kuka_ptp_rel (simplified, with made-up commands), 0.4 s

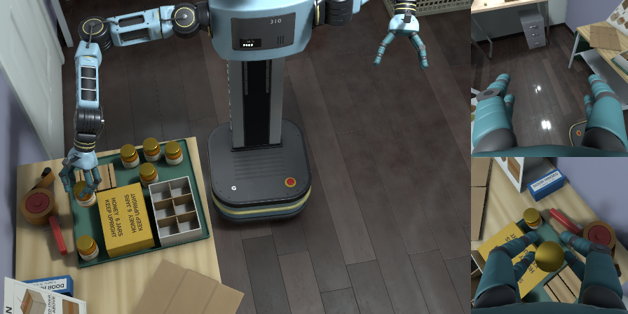R joints 58 90 -61 92 -111 57 -51, 511 -596 971, 50 -29 -82, -51 -86 0, 32, tips 19 -24 131, 19 24 131, -19 30 133, -19 -30 132. L joints 103 134 -59 144 -63 65 -91, 329 367 1185, 80 -18 -57, -25 -97 -4, 112, tips 19 66 131, 19 -66 131, -19 -66 131, -19 66 131. Torso joints 683. Base. Camera 1488 -185 2547, -55 3 -84, 10 99 -3

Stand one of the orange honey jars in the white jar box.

R: PTP_REL {A1 0.32, A2 -6.62, A3 1.67, A4 3.95, A5 -0.68, A6 1.40, A7 -4.86}
R: GRIP(32.2)
R: SET_middle({middle_x 0.0, middle_y -5.4, middle_z -1.9})
R: SET_ring({ring_x 0.0, ring_y 4.3, ring_z -1.9})
L: PTP_REL {A1 0.05, A2 0.07, A3 0.00, A4 0.03, A5 0.04, A6 0.03, A7 -0.04}
